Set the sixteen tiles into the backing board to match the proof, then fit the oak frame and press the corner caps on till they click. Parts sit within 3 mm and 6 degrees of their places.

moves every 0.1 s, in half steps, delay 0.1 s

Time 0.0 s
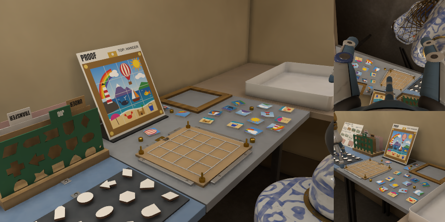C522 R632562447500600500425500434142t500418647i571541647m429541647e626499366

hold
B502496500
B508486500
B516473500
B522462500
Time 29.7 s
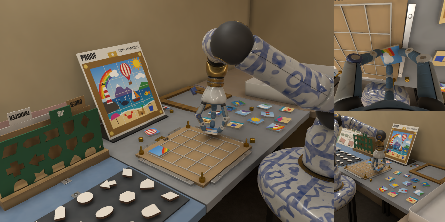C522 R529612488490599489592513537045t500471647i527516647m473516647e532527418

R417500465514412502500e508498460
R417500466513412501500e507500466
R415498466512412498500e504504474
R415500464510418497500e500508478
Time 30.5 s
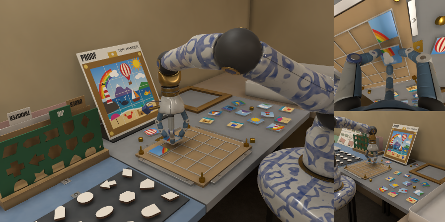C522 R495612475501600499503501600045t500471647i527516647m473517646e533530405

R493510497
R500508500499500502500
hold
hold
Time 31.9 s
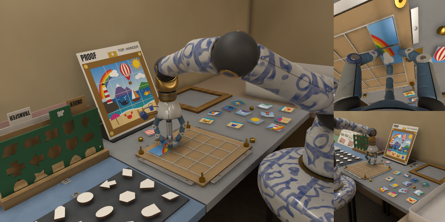C522 R494616475500600499499501600045t500471647i527516647m473517646e532531406

R500504500
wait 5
R499502497
hold
hold
hold
R500500500t500504498i493495497m506495498
Rt500498500i499498499m501498500
Rt500494500i503500499m497500500
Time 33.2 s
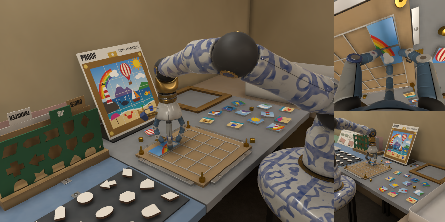C522 R494617475500600500499500600045t500471647i527517647m473517646e532532406

Rt500494500i504501500
Rt500493500i504501500m496501500
Rt500493501m498501500
Rt500495501
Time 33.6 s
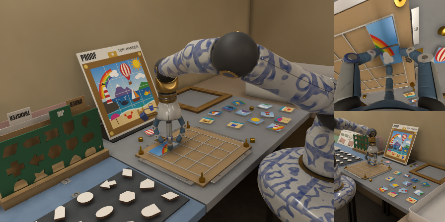C522 R494617475500600500499500600052t500467646i530517646m470517647e532532406

R500500500t500496501i501501500
Rt500499500
R500498500t500498500i503502500m497502500
R500494500t500499500
R499490502
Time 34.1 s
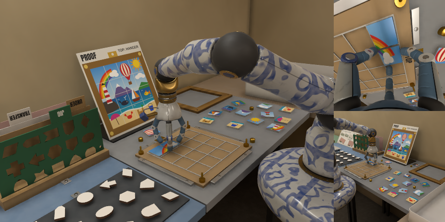C522 R494617474500600500499500600057t500462647i531518647m469518647e532532406

R492478514500502500500
R482466534500506500500
R462472569500516500500e475524563
R443486598500524500500e461548596
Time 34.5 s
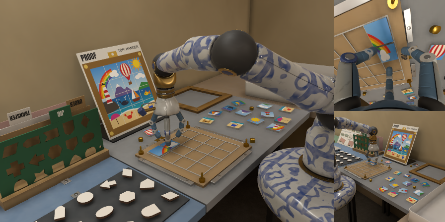C522 R492612478500600500501500600062t500461647i534519647m466519647e531531409

R436500610500528500500e466558616
R443506604499526502500e480558619
R458516578499518502500
R472522549501512503500
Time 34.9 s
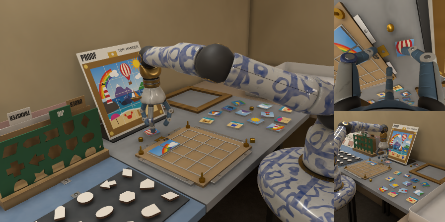C522 R479611499501600499520500598062t500461647i534519647m466519647e525543433

R484520524
R494516509t500503500i498499500m502499500
R499508502t500503499m503498499
Rt500506498i493496498m507496498
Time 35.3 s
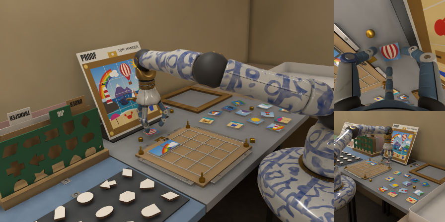C522 R476615506501600500525500597061t500461647i534519647m467519647e524548441

Rt500501500i499500500m501500500
Rt500503500i496498499m503498500
Rt500500501i500500501m499500501
Rt500502500i497498500m503498500
Rt500500501i501500501m499501501
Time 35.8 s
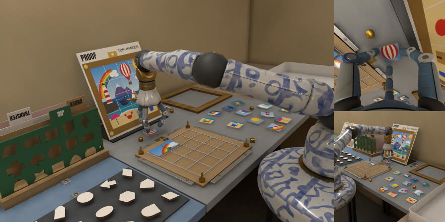C522 R476615506500600500525500597051t500466646i529517646m471517646e524548441

hold
Rt500499500
Rm499500500
R500502500
R500508500
R500516500500498500500
R501516498
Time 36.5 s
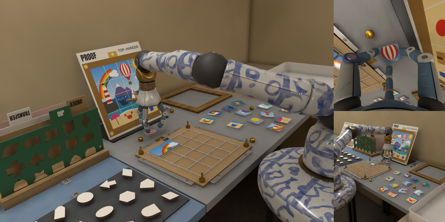C522 R476616506500600500525500597053t500465646i530517647m470517647e524549441

R503512499
R500508500
R500504500
hold
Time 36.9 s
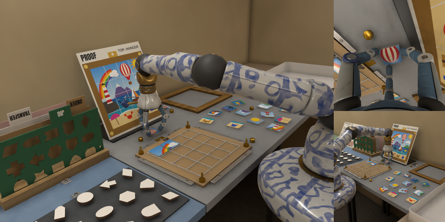C522 R476619506500600500524500597053t500465646i530517647m470517647e524550441

hold
hold
Rt500505500i495498500m505498500
hold
Ri495497500m505498500
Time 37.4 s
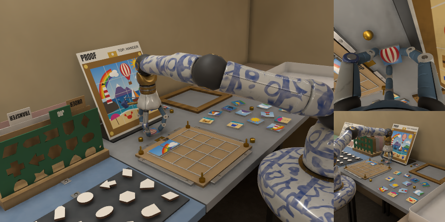C522 R476619506500600500524500597051t500466646i529517647m470517647e524549441

Rt500505500i495497500m505497500
Rt500502500i497498499m503498499
Rt500505498i493495497m507496497
Rt500507497i491494496m509494496
hold
R500500500
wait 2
R503482499500496500500
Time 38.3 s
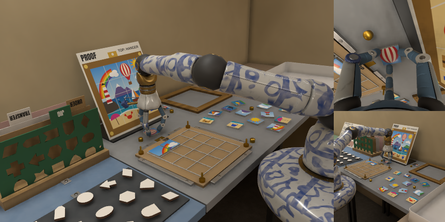C522 R476619506500600500524500597045t500469647i526515647m474515647e524550441

R509466495500488500500
R527466481500460500500
R543476468500430500500e508454447
R548484466500412500500e513452447
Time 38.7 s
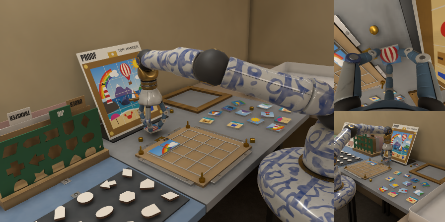C522 R478614504500600500510500599045t500469647i526515647m474515647e525544438

R548490467500406500500e517452457
R545496469501404498500e521452465
R543498468501404498500e523454470
R545498469499404497500
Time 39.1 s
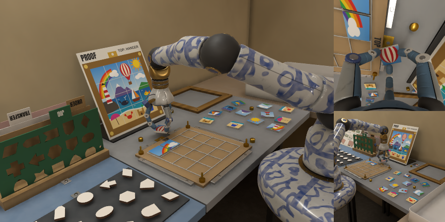C522 R488612497499600500446499584045t500469647i526515647m474515647e528534427

R547498469499406497500
R545498469501412498500
R542500470501422498500e532458480
R536500476501440498500e524470484
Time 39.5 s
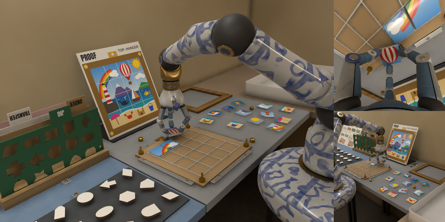C522 R498612490499600500404499530045t500469647i526515647m474515647e536522423

R525502482501460498500
R515504489499478497500
R506508496
R500508500
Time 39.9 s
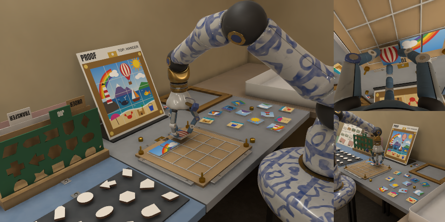C522 R504613486500600500400500497045t500469647i525515647m474515647e540517421

R500504500
hold
hold
hold
R498508499
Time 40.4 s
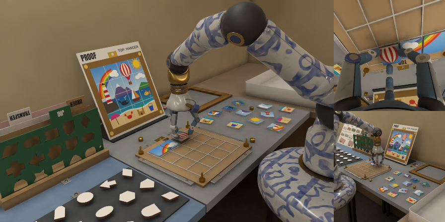C522 R504614486500600500400500496045t500469647i525515647m474515647e539518421

R498514499500498500500
R498514499
R500510500
R500506500
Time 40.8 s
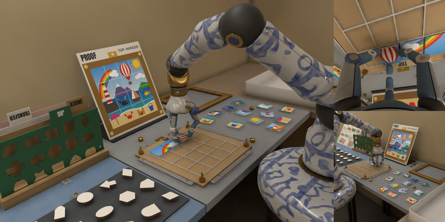C522 R503616486500600499400500496045t500469647i525515647m474516647e538519421

R500504500
R500502500
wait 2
Rt500507498i493495497m507495497
Rt500503499i497498499m503498499
Rt500498500i503501500m497501500
Rt500497500i505502500m495502500
Rt500496500i506503500
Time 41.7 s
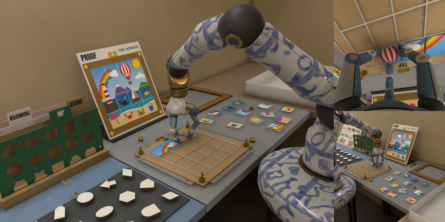C522 R503617486500600500400500496045t500468647i526515647m474515647e538519421

Ri506503500
Rt500497500i506503501
Ri506503501
Ri507504501
Ri508505501
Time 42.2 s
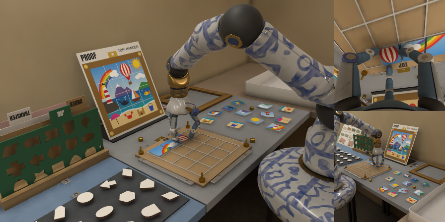C522 R504617486500600500400500496053t500464647i528516645m469517647e538519422

R498498499t500497500i511507501m497502500
R498494499i512507502
R507484503t500498500
R520470508i499500500
R546468521500502500500i495497500e523476503
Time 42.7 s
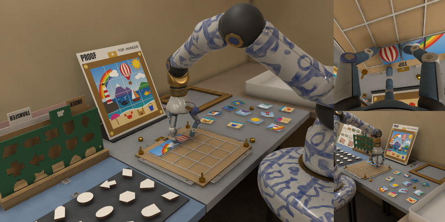C522 R504615486500600500400500496065t500461647i539523647m467519647e539518421

R580478537500504500500e527472513
R604488548500504500500e531470525
R613494552500504500500e531472534
R615498553501504498500e527476539
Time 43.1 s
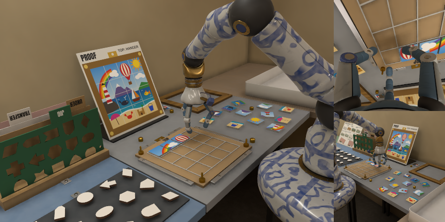C522 R519610493499600500400499498062t500461647i535520647m467519647e545512424

R615498553501506498500e526480543
R615498553501506498500e524484546
R615500553501506498500e524490548
R613500552501506498500e524494553
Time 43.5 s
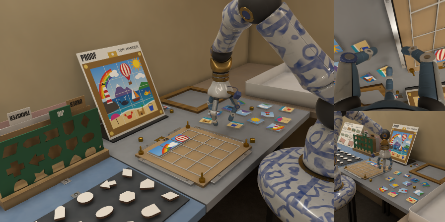C522 R544610504499600500400499501062t500461647i534520647m467519647e551507434

R615500553e524498557
R610502549501504498500e522502558
R599506544501504498500e520506558
R578512536501504498500e514508551
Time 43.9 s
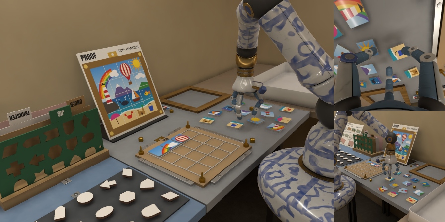C522 R568610515499600500400499505062t500461647i534520647m467519647e557506446

R551518523
R526520510
R509516504
R502510501t500502500i499499500m501500500
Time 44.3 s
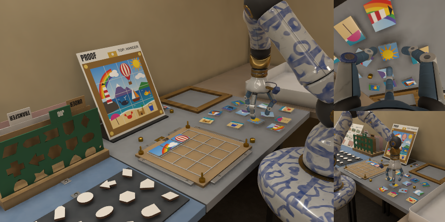C522 R581614520500600500400500506062t500461647i534520647m467519647e559508455

Rt500504499i494497498m505497499
Rt500502500i497499500m502499500
Rt500501500i497499500m502499500
Rt500505499i495497499m505497499
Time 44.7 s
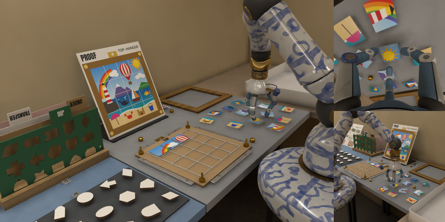C522 R581615520500600500400500507056t500464646i531518646m469518646e559508456

Rt500501500i499499500m501499500
Rt500504500i495497499m505497499
Rt500499501i502501501m498501501
hold
hold
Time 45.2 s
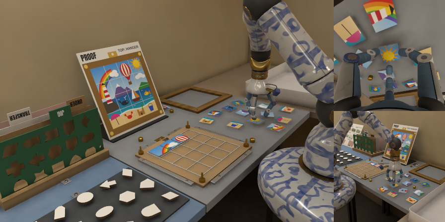C522 R581615520500600500400500507049t500466646i528516646m472516646e559508455

R500510500
R500518500
R500518500500502500500
R500512500
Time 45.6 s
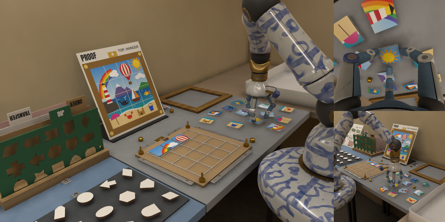C522 R581618520500600500400500507053t500466647i530517647m470517647e559509457

R500506500
R500502500
hold
R500500500t500503500i497498500m503498500
Rt500505500i495497500m505497500
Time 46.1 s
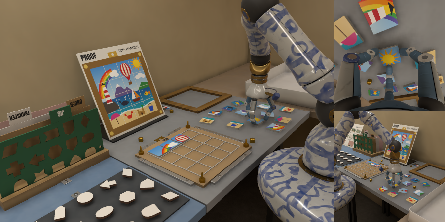C522 R581619520500600500400500507053t500466647i530517647m470517647e558510457

Rt500505500
Rt500505500i495497500m505497500
Rt500501500i495497500m501499500
Rt500502499i498499499m503498499
Rt500506498i494496497m507496497
Rt500509497i491494496m511494496
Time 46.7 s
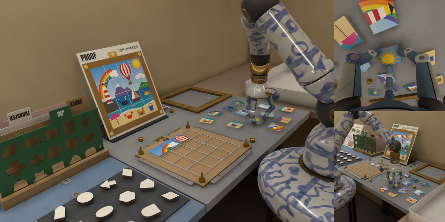C522 R581619520500600500400500507045t500469647i526515647m473515647e558510457

hold
hold
R496484499
R487468495
R449464482500498500500e489488457
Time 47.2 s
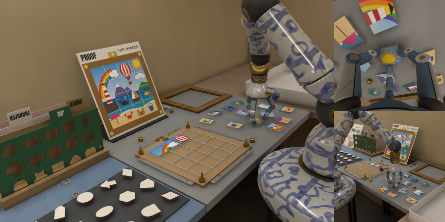C522 R580618520500600500400500507045t500469647i526515647m473516647e559509457

R411472469500496500500e476494441
R387484459500494500500e472498437
R382494455500494500500e472504441
R381498454499494502500e470508447
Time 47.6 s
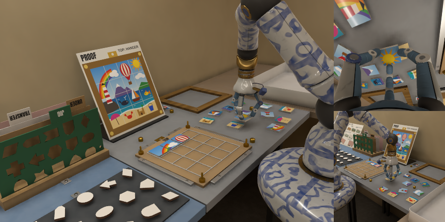C522 R564612514500600500400500505045t500469647i526515647m474516647e555507445

R381500454499494502500
R380500456499494502500
R380500456499494502500e470522462
R388500457499494502500e469526466
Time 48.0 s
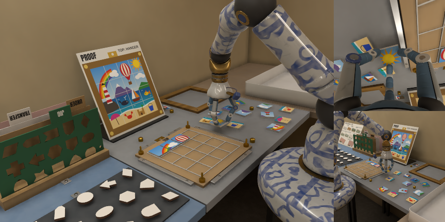C522 R538612505500600500400500500045t500469647i526515647m474516647e548510434

R397502461499494502500e473524472
R423502471
R449502482499498502500
R473506491
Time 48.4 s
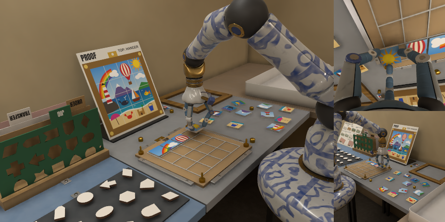C522 R516612497500600500400500497045t500469647i526515647m474516647e542515427

R491508496
R500508500
hold
hold
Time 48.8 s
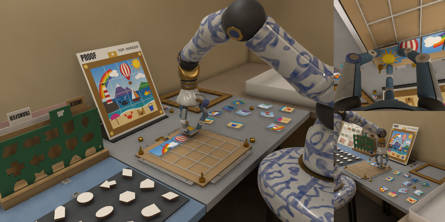C522 R513614495500600500400500496045t500469647i526515647m474516647e541516427

hold
hold
R501506503
R501512503
R501514503
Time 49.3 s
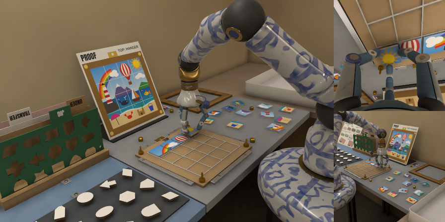C522 R513615496500600500400500496045t500469647i526515647m474516647e541516428

R500510500
R500506500
R500504500
hold
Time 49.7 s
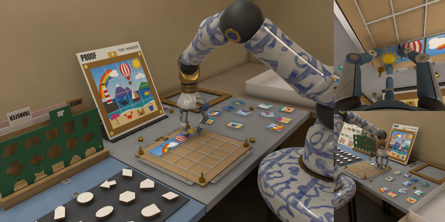C522 R513617496500600500400500496045t500469647i526515647m473516647e540517428

hold
Rt500507498i492495497m509494497
Rt500503499i497498498m504497498
Rt500498499i502501499m498500499
Rt500496500i504503500m496502500
Rt500495500i505503500m496502500
Ri506503501
Ri506503501
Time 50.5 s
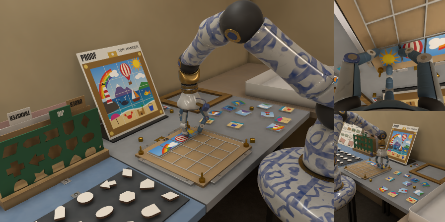C522 R513617496500600500400500496050t500466646i527516646m471517647e540517428

hold
Ri507504501
R500498500i507504501
R500496500t500497500i511506501m497502500
R500494500i510506501
R506486500i504503500
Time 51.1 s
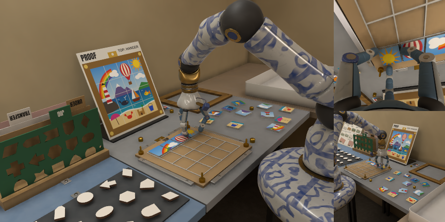C522 R513616496499600500400499496058t500464647i534519647m469518647e540517428

R519472501i498499500
R548470504i496498500e522476494
R583478508
R610488512
